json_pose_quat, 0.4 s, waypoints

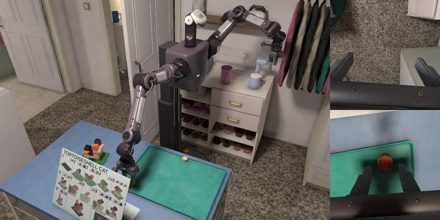R 130 -756 896, 0 0 -100, -100 -5 0, 46. L 491 323 1198, 0 0 -100, 0 100 0, 110. Base. Camera 883 -1459 2036, -48 67 -57, 82 57 -3
{"right": {"position": [0.130, -0.756, 0.896], "rotation": [0.001, -0.725, 0.688, 0.000], "gripper": 0.046}, "left": {"position": [0.491, 0.323, 1.198], "rotation": [0.000, 0.000, -1.000, 0.001], "gripper": 0.110}, "base": [0.000, 0.000, 0.000]}

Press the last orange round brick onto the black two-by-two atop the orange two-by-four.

{"right": {"position": [0.130, -0.756, 0.890]}, "left": {"position": [0.491, 0.322, 1.198], "rotation": [0.000, 0.000, -1.000, 0.000]}}
